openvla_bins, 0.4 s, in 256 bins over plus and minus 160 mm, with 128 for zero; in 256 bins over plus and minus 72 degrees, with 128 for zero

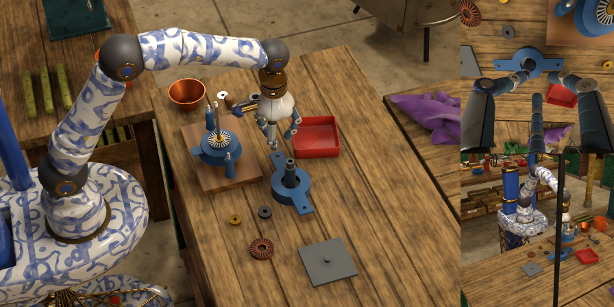R 110 -39 1811, 8 68 73, 22 -72 66, 36, tips 0 -26 147, 23 13 146, -23 13 147. Base. Camera 2295, -5 -67 -74

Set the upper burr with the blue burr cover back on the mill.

152 159 140 130 126 129 66 128 128 128 128 128 128 128 128 128 128 128 128
